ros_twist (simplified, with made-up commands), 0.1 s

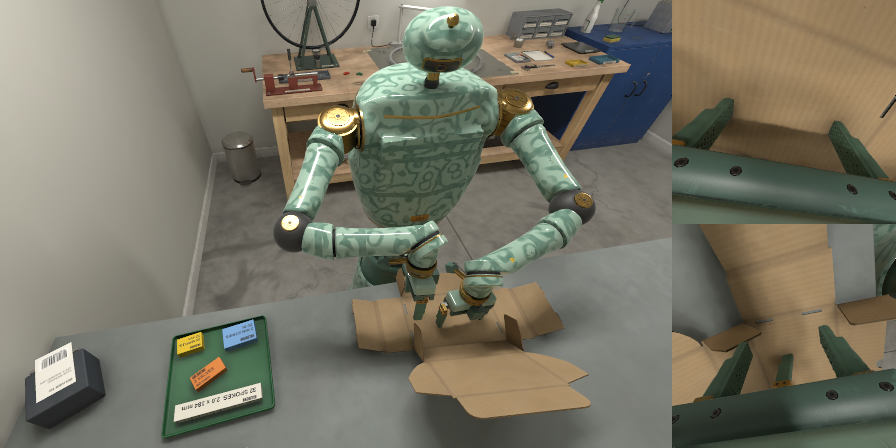R 421 -112 100, 12 -2 -99, -99 8 -12, 76. L 448 25 15, 0 0 -100, -2 100 0, 108. Base. Camera 808 -357 824, -69 9 -72, 16 99 -3

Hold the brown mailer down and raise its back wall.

right_twist: {linear: {x: -0.211, y: 0.011, z: 0.029}, angular: {x: 0.01, y: 0.12, z: -0.03}}
right_gripper: {position: 0.088}
left_twist: {linear: {x: 0.000, y: 0.000, z: 0.000}, angular: {x: 0.00, y: 0.00, z: 0.00}}
left_gripper: {position: 0.109}
cmd_vel: {linear: {x: 0.000, y: 0.000}, angular: {z: 0.00}}
